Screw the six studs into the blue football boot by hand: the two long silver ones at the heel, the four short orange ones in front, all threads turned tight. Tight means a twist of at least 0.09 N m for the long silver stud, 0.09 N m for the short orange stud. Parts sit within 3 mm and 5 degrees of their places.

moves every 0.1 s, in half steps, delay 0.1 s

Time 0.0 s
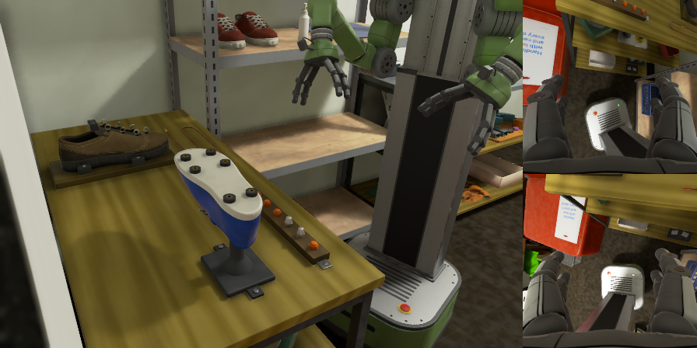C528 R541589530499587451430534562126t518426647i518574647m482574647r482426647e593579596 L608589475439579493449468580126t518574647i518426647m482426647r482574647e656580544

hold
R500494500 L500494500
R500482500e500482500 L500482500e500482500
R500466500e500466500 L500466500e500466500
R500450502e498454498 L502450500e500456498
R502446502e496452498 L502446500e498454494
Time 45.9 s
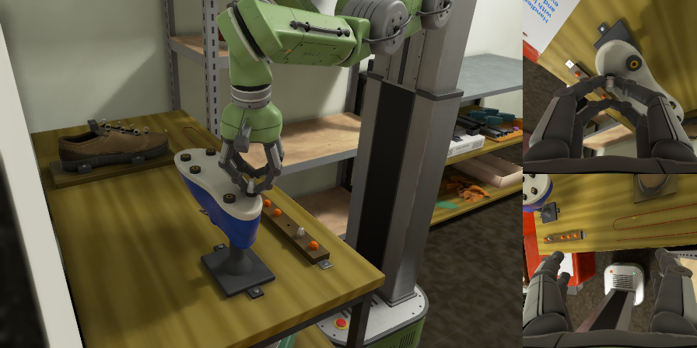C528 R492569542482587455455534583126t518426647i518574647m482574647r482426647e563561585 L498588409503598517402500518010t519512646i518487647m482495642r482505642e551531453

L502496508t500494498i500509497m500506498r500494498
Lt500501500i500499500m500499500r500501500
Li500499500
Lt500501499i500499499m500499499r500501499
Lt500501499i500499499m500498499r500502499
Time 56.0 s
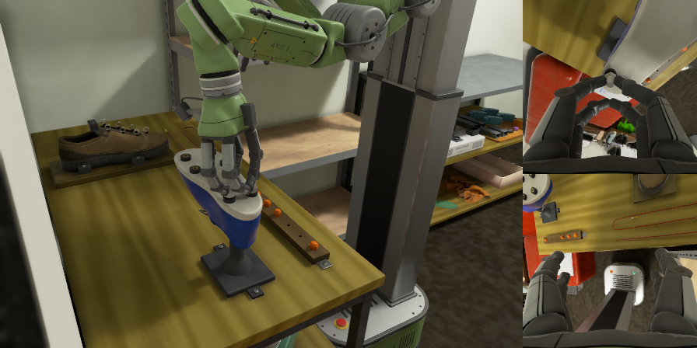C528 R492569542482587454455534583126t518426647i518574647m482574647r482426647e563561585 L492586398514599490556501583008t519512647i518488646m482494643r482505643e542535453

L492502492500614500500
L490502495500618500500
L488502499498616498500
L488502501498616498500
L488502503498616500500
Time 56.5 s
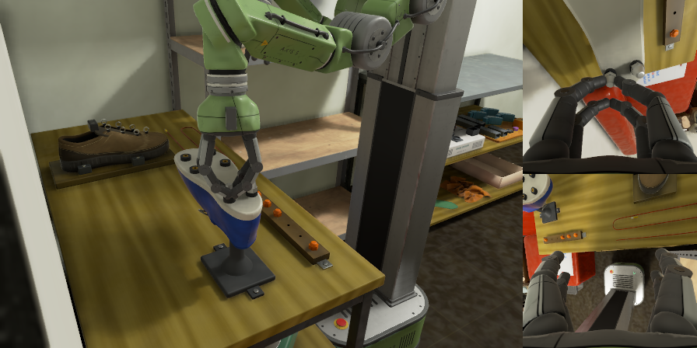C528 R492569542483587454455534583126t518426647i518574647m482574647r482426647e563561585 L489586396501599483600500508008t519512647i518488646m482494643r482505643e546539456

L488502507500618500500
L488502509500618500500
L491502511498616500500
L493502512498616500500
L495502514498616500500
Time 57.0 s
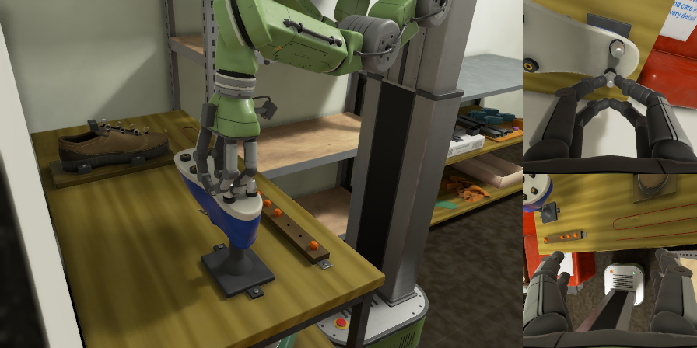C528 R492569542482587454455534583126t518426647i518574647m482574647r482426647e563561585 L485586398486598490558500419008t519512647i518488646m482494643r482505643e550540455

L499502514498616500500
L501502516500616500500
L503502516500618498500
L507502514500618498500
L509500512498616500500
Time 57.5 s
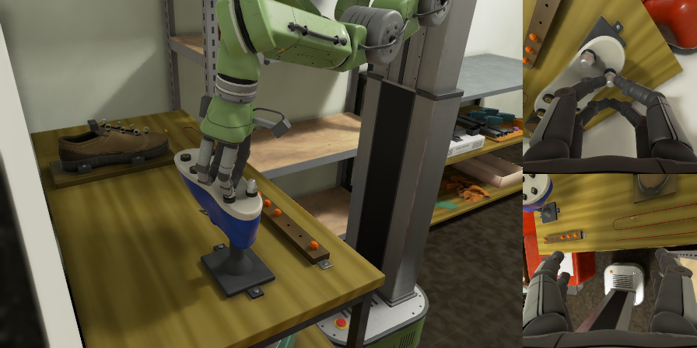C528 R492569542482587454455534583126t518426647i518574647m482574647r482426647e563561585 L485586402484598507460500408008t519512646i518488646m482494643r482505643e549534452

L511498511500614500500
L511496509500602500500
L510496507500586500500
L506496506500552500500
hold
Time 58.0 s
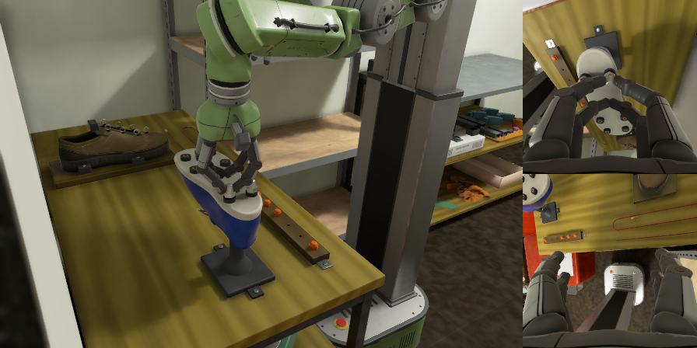C528 R492569542483587455455534583126t518426647i518574647m482574647r482426647e563561585 L488586404496598517403500477008t519511646i518488646m482494643r482505643e545526448

hold
hold
Lt500492497i500511496m500507497r500493497
L500498504498496500500t500499500i500501500m500501500r500499500
L500496504498486500500t500501500i500499500m500499500r500501500
L498494502500472502500t500501500i500499500m500499500r500501500
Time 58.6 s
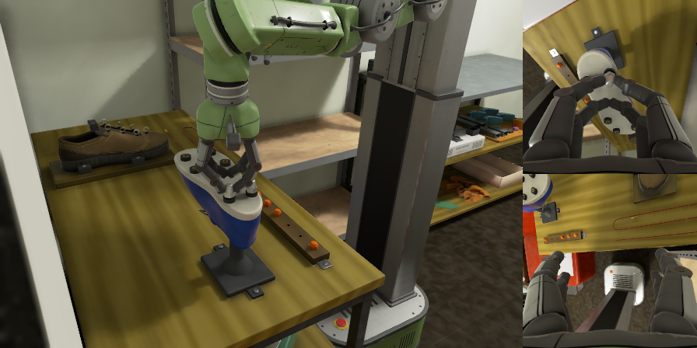C528 R492569542482587455455534583126t518426647i518574647m482574647r482426647e563561585 L488585404497599517401500484010t519513647i518486647m482493644r482506644e545525448

L494494500500440502500t500502499i500499499m500498499r500502499
L492494498500412500500t500503500i500498500m500498500r500502500
L492494494502398500500t500505499i500496499m500494501r500506501
L494496492502394502500t499504500i500497500m500492502r500508502
L493498490500392502500m500492502r500508502
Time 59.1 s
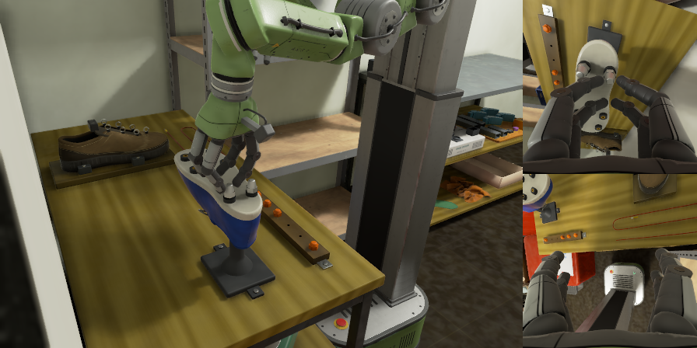C528 R492569542482587455455534583126t518426647i518574647m482574647r482426647e563561585 L485584403487598512432500427018t519517646i518483646m482489644r482511644e547530450

L496500492500392500500m500495502r500505502
L497498490500394500500m500497501r500503501
L501498488500394500500m500498501r500502501
L503498488500392502500
L505498490500394502500
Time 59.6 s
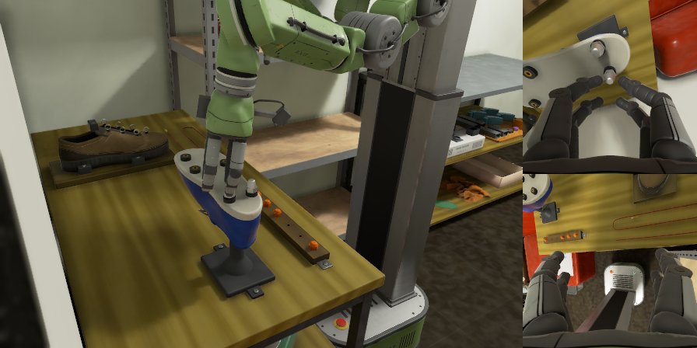C528 R492569542483587455455534583126t518426647i518574647m482574647r482426647e563561585 L484584399483599496521500402021t518519647i518482646m482482646r482518646e550538454

L510500491500394500500
L510498491500392500500
L512500495500392502500
L512498497500394502500
L514498497502394500500
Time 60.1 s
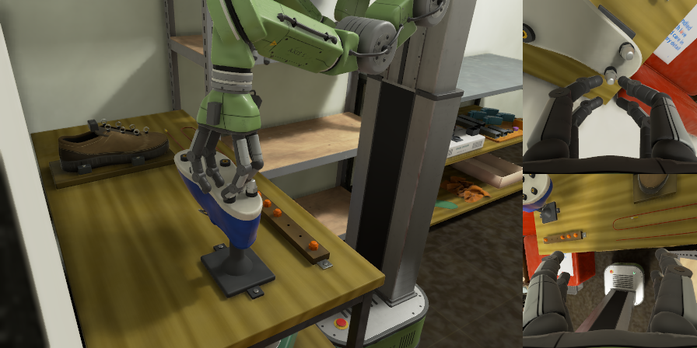C528 R492569542482587455455534583126t518426647i518574647m482574647r482426647e563561585 L487585397493598484592500461021t518519647i518482646m482482647r482518646e549540456

L514498499502392500500
L514502503500394500500
L514502507500394500500
L514502507500394502500
L513502509500396502500
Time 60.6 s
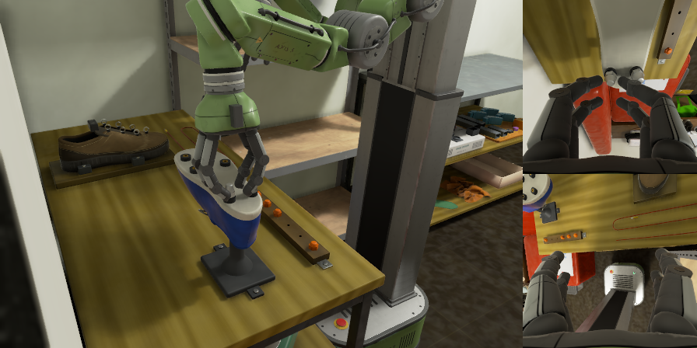C528 R492569542482587455455534583126t518426647i518574647m482574647r482426647e563561585 L491585397509599485585500552021t518519647i518482646m482482647r482518646e544537455

L511504509500410500500
L506504508500430500500
L504502506500460500500
hold
hold
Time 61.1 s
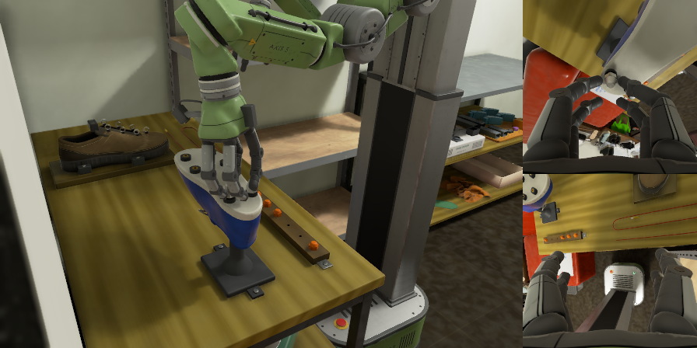C528 R492569542482587455455534583126t518426647i518574647m482574647r482426647e563561585 L492586399516598493540500592021t518519647i518482646m482482647r482518646e541534452

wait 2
Lt500497500i500502500m500503500r500498500
L502498500500504500500t500495500i500505500m500505500r500495500
L502496500500510500500t500495500m500505500
L502496500498516500500t500495500i500505500m500505500r500495500
L500498500498532500500t500501500i500505500m500505500r500495500
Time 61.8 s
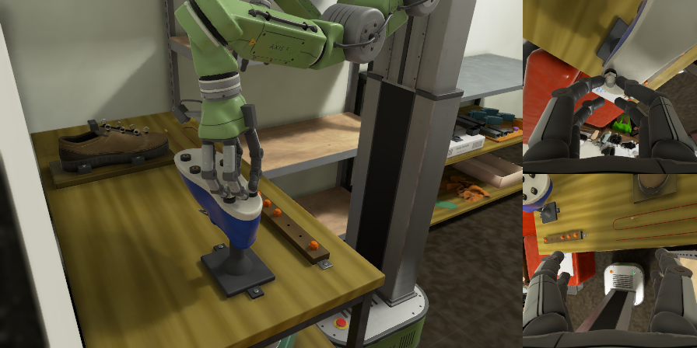C528 R492569542483587455455534583126t518426647i518574647m482574647r482426647e563561585 L492586398516599493543500590014t518515647i518485647m482486647r482515646e541535452

L498498496500550500500t500495498i500507498m500506498r500494498
L496500494500574500500t500487494i500517492m500515492r500485493
L494498494500594500500t500480490i500526485m500523486r500477486
L492498496500604498500t500479490i500527485m500521488r500479488
L490498497498606498500i500528485
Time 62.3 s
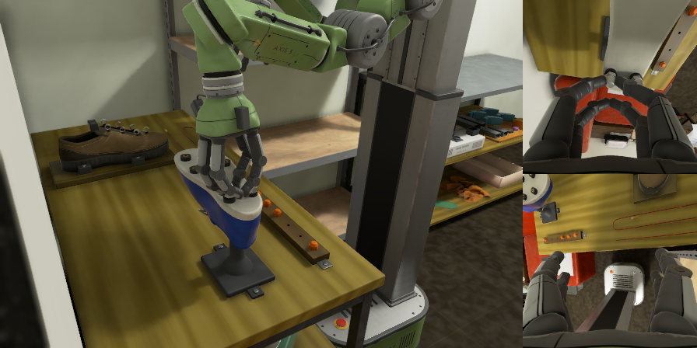C528 R492569542483587455455534583126t518426647i518574647m482574647r482426647e563561585 L491586397509599486583500556009t518513646i518488646m482495643r482506643e544538454

L488498501498606500500i500527485m500520489r500480489
L488498503500606500500e516506505
Re500498500 L488498505500606500500e516498501
L488498507500606498500
L490498509498606498500
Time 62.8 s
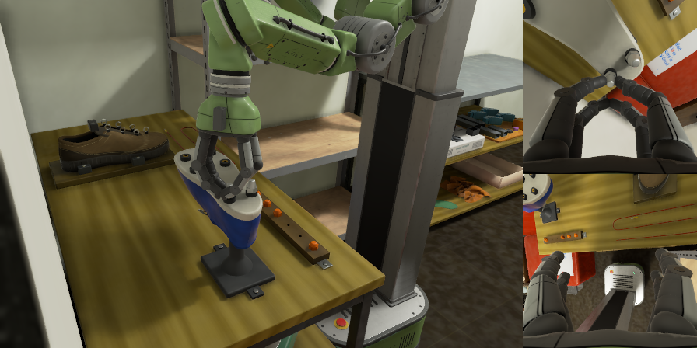C528 R492569542483587454455534583126t518426647i518574647m482574647r482426647e563560585 L487586396494598484594500465008t519512646i518488646m482495643r482505643e548540456

L493498510500606500500
L495498512500606500500
L497498514500606500500
L499498514498606500500
L501500514498606500500
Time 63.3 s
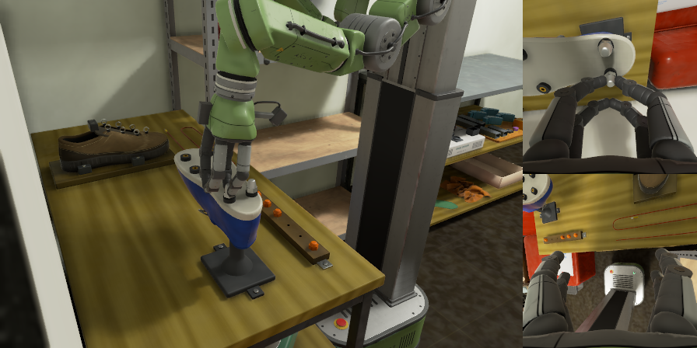C528 R492569542483587455455534583126t518426647i518574647m482574647r482426647e563560585 L485586400483598497518500402008t519512646i518488646m482495643r482505643e550538454

L503500514498608498500
L505500514498608498500
L509500512500606500500
L509498512500604500500
L510500507498594500500
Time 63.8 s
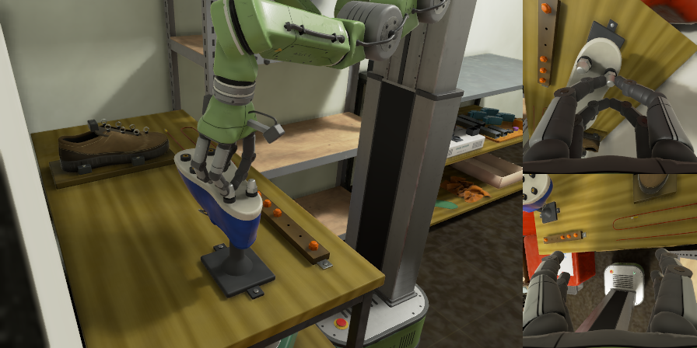C528 R492569542482587454455534583126t518426647i518574647m482574647r482426647e563560585 L485586403487599511437500422008t519512646i518488646m482495643r482505643e548532450

L508500508498578500500
L506500504500546500500
L502498502500518500500
hold
hold
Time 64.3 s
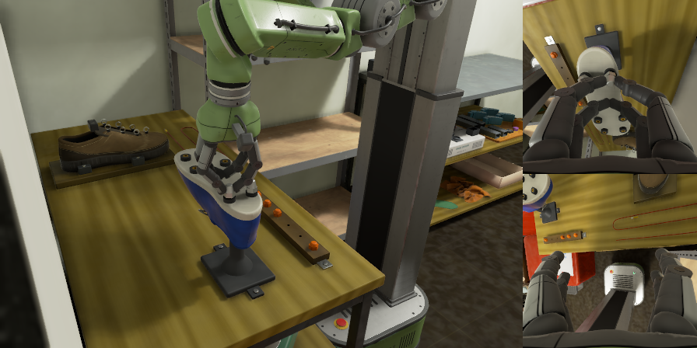C528 R492569542482587454455534583126t518426647i518574647m482574647r482426647e563560585 L487586404495598517406501467008t519512646i518488646m482495643r482505643e546527448

Lt500485493i500521490m500515492r500485492
L500498502500496502500t500495498i500508497m500505498r500495498
L500496502500486502500t500501500i500499500m500499500r500501500
L498492500500472502500t500501500i500499500m500499500r500501500
L494492498500440500500t500502500i500499500m500499500r500501500
L492492494500408500500t500502500i500499500m500498500r500502500
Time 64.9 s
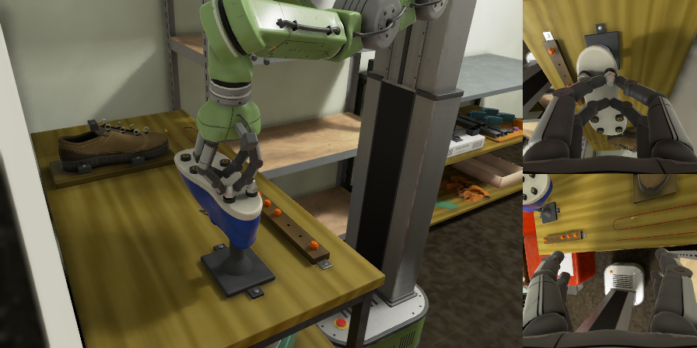C528 R492569542483587455455534583126t518426647i518574647m482574647r482426647e563560585 L487585404492598516412500453012t519514646i518486646m482493644r482507644e547529449

L494494492500392500500t500503500i500497500m500497500r500503500
L493494490500388502500
L495496490500388502500m500495501r500505501
L497498488500386500500t500501500m500494502r500506502
L503500490500386500500t500501500i500499500m500493502r500506502
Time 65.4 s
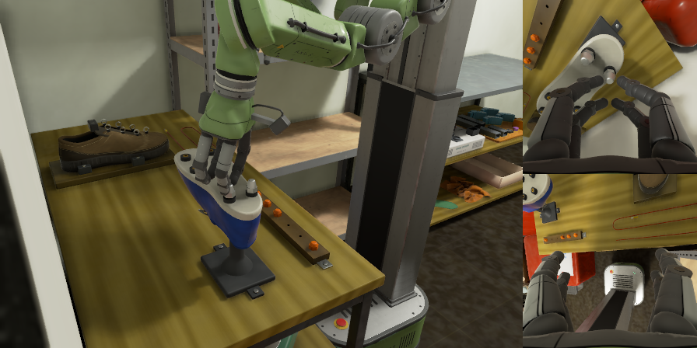C528 R492569542482587455455534583126t518426647i518574647m482574647r482426647e563560585 L484584401483598504478500403018t519517646i518483647m482490644r482511644e550536452

L503498490500388502500t500501500r500505502
L508498492500388502500m500496501
L509498489500388500500
L512500491500388500500r500501500
L512498495500388502500
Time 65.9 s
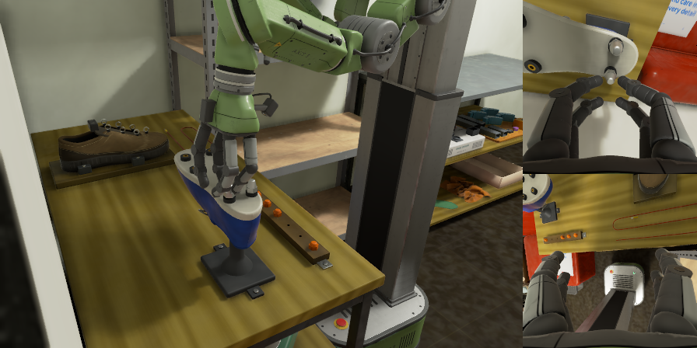C528 R492569542482587455455534583126t518426647i518574647m482574647r482426647e563560585 L486584397488598487571500429020t519518646i518482647m482482646r482517647e549540456

L514498497500388502500
L516498499500388502500
L516500503502388500500
L514502505502388500500
L512502507500388500500
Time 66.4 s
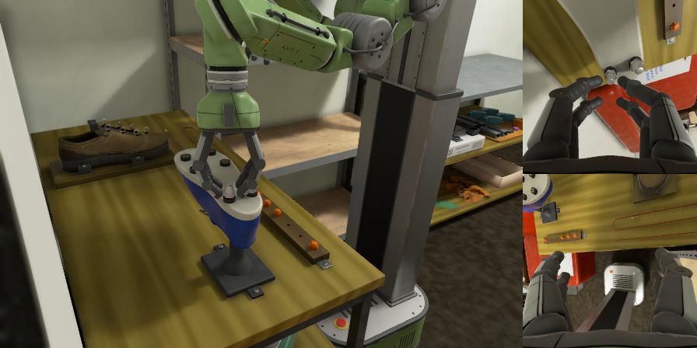C528 R492569542482587455455534583126t518426647i518574647m482574647r482426647e563560585 L490585396504598483598500521020t519518646i518482647m482482646r482518647e546538456

L513504509500390500500
L511504511500406502500
L509504510500426502500
L506502506500458500500
L504498502500484500500
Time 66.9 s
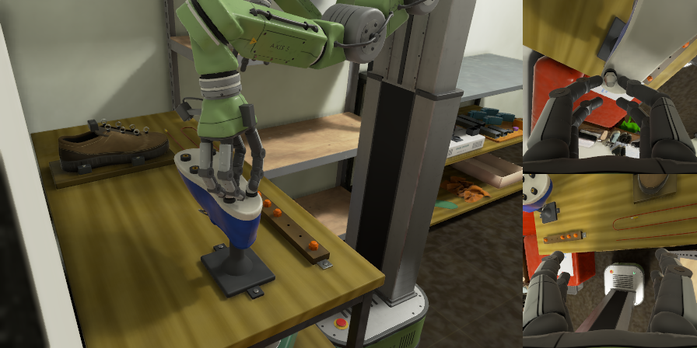C528 R492569542483587455455534583126t518426647i518574647m482574647r482426647e563560585 L492586399515599492546500589020t519518646i518482647m482482646r482518647e542534453

L502498504
hold
Lt500498500i500503500m500502500r500497500
L502498502500502500500t500495500i500505500m500504500r500495500
L502498502498506500500i500505500m500504500
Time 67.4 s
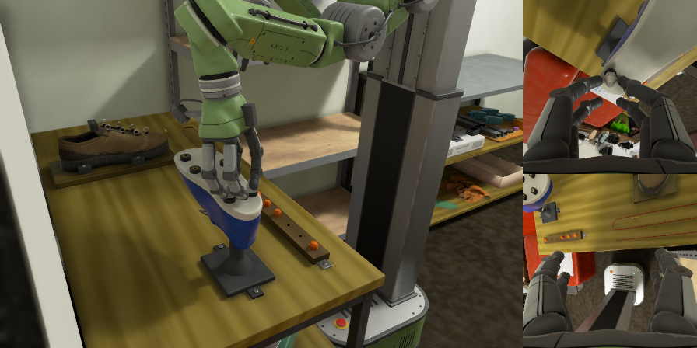C528 R492569542482587455455534583126t518426647i518574647m482574647r482426647e563560585 L492586399516598493539500592019t519518646i518482647m482482646r482518647e541534452

L502498502498510500500t500495500i500505500m500504500r500495500
L500498502500516500500t500501500i500500499m500504500r500495500
L500498498500532500500t500501500i500500499m500504500
L498500496500552500500t500495498i500508497m500504498r500495498
L494500494500580500500t500492498i500511497m500506497r500493497
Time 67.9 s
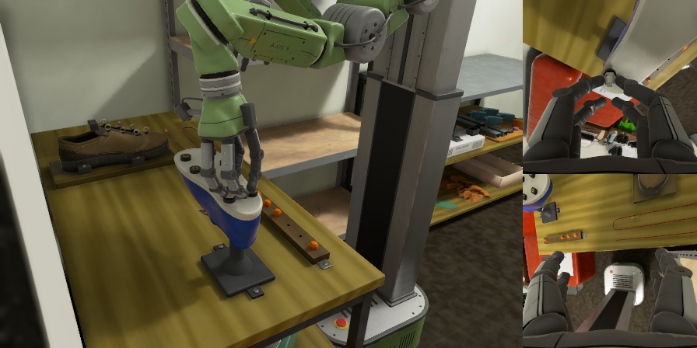C528 R492569542482587455455534583126t518426647i518574647m482574647r482426647e563560585 L492586398515598491552500586014t519515647i518485647m482488646r482510647e542535453

L492498494500602498500
L490498495498614500500r500497498
L488500497498616500500
L488500499500616500500t500493497m500503499r500498499
L488500501500616498500
